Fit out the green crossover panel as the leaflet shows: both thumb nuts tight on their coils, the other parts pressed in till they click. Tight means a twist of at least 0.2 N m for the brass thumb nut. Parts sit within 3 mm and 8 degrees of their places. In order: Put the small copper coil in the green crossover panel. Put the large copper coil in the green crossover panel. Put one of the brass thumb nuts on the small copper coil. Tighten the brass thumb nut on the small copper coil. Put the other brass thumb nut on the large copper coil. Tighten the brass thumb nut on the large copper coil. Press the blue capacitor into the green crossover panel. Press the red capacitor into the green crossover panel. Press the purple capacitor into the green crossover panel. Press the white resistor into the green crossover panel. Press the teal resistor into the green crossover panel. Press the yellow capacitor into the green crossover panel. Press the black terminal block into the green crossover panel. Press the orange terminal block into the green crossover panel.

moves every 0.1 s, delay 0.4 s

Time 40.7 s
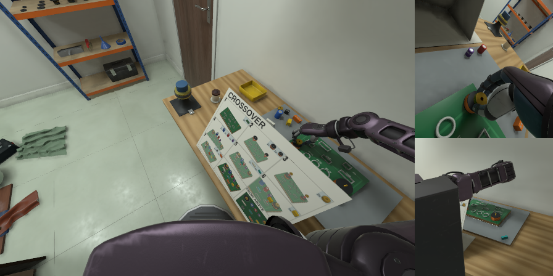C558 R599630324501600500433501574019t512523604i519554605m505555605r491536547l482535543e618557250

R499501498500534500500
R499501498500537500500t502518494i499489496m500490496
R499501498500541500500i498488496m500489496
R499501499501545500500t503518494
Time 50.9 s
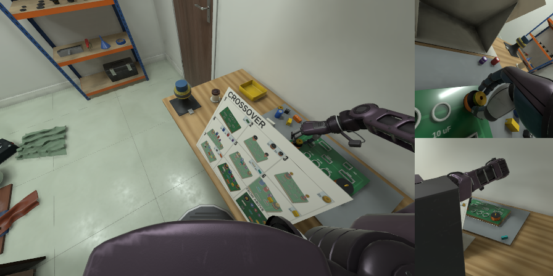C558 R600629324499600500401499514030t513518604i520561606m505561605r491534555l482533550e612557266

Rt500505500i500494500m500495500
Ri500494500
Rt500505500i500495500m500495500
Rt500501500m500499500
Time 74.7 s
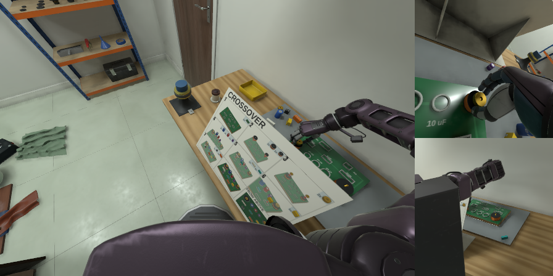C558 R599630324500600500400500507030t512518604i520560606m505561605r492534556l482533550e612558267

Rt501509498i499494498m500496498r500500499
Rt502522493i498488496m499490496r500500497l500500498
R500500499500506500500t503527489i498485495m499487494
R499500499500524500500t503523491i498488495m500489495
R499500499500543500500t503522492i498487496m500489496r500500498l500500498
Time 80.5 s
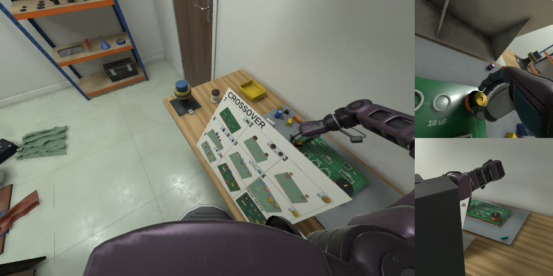C558 R600630324500600500400500507030t513518604i520560606m505561605r492534555l482533550e612559267

Rt500508498i499494498m500496498l500500499
Rt502520493i498488496m500491496r500500498l501500498
Rt503527489i497484494m500487494
R499499499500501500500t502523491i498486495m500489495r500500497l501500498
R499499499500515500500t502522492m499488495l501500498
R499499499500535500500t502520493i498487496m499489496r500500498
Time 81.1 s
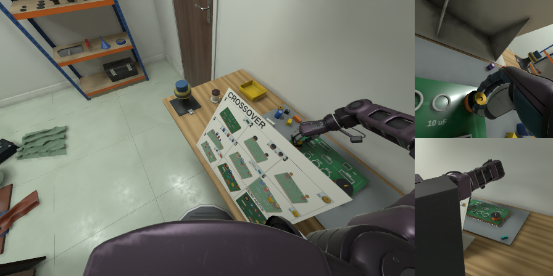C558 R600630324500600500400500507019t513524604i520555605m505555605r492534555l482533549e612559267

R499499499500550499500t502519494i498488497m499490497r500500498l500500498
R500499499500555500500t502517495i498489497m500491497r500500498l500500498
R500499500500551500500t503515495i498490497m500492497r500500498
R500500500501544500500t503512496i498491497m500493497r500500498l500500498
R500500499501538500500t502510497i498493498m500494498r500500498
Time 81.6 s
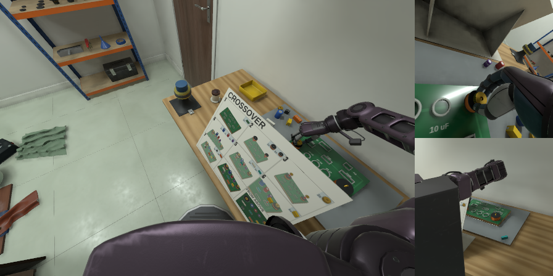C558 R600630324500600500406500534018t512524604i521554605m505555605r492533552l483533547e615557258

R499499499501536500500t501509498m500495498r500501498l500501498
R499499499500535500500t501511497i498492498
R499500499500534500500t501512497m500494498
R499500499500536500500t502512497m500493498r499501499l500501499
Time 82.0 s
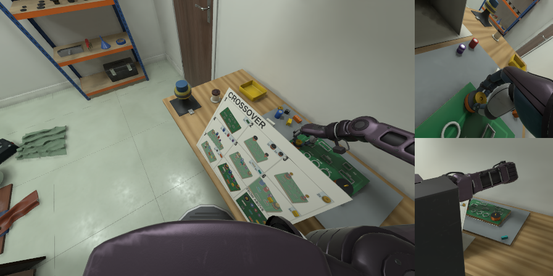C558 R600630324500600499445501584019t513523604i521554606m505555605r492533550l482533545e618556246

R499500499500539500500
R500499500500544499500i498491497
R500499500500549499500r500501499e498500522
R500500500500552499500t502511497
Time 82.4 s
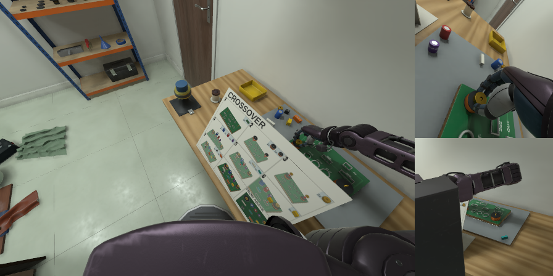C558 R599630324499600500488500599019t512523604i520555606m505556605r492534548l482534543e618556243

R500499500500555499500
R499499499500556499500e488500545
R499500499500548499500e487495542
R498500499499538499500
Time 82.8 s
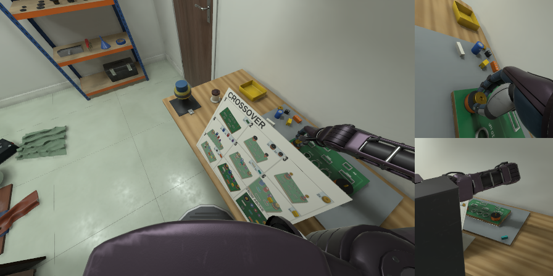C558 R599630324499600500545501589019t513523604i520555606m505555605r491535547l482535543e617557250

R499500499499531500500
R499499499500528500500
R500498499500519500500t501513497r500501500e485477526
R499499499500509499500
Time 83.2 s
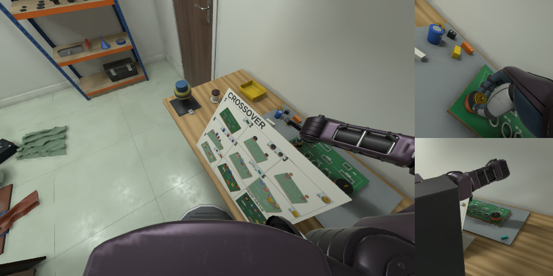C558 R599631324500600500591500542019t513523604i520554605m505555605r492535547l482535542e613555266

hold
R499499499
Ri499493498m500495498
R499499499500499500500t501508498i500496499m500497499
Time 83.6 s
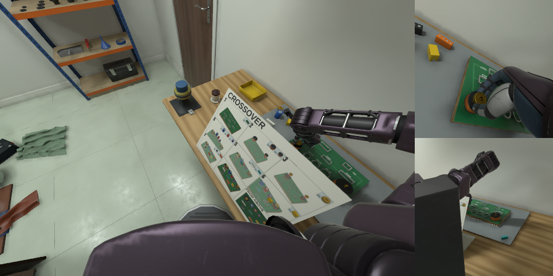C558 R600631324500600500599500511019t513522604i520554605m505554605r492536547l482535542e608548276

R499499499500495500500t500501500i500499500m500499500
R499499499500485500500t500498500i500502500m500502500
R499500499500465501500t500496500i499504500m500504500e516508470
R498500499500448501500t499495500i499505500m500505500e525518449
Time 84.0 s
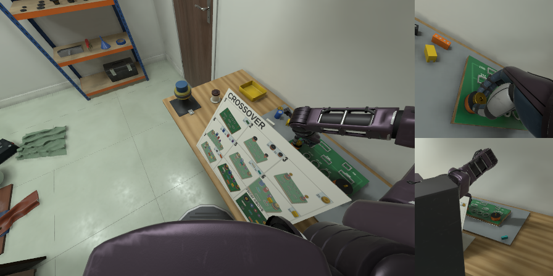C558 R600631324500600500599500511019t513522605i520554605m505555605r492536547l482535542e607548276

R499499499500439500500
R500498499501437500500t500499500i500503500r500499502l500499502
R499499500501438500500m500501500r500499503
R499499500501442500500t500501500r500498506l500498505
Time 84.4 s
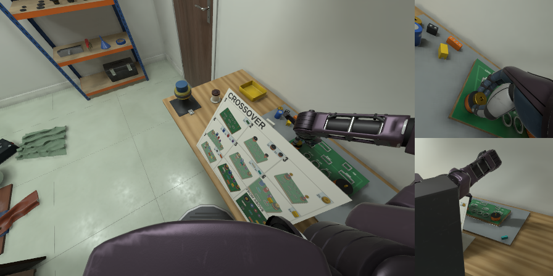C558 R599631324499600499588501548027t513519605i520558606m505558605r492536547l482535542e613550266

R500499500501450500500l500500503
R500498500502459501500r500500503l500500502
R500498501501464501500r500500502l500500501
R500499501501466500500r500500502l500500501
